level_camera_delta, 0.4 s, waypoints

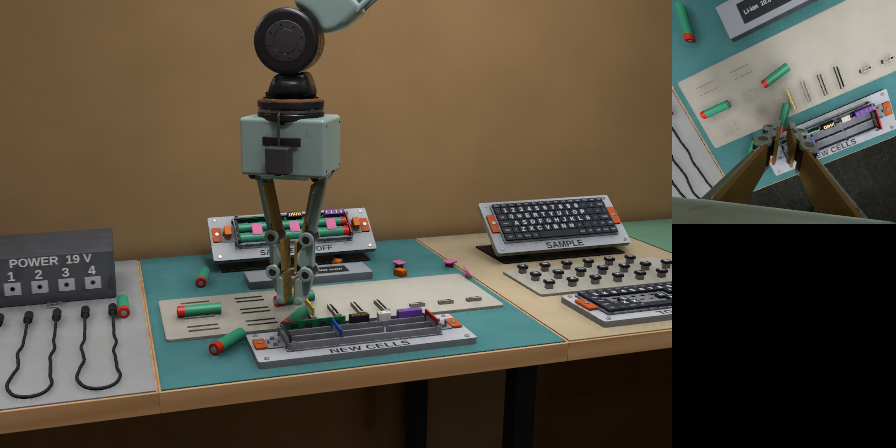R -62 351 1061, 0 100 -1, 96 0 -27, 12. Base. Camera 421, 0 24 97, 100 0 0

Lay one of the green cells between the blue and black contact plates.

R500509515501510500500 B500500500
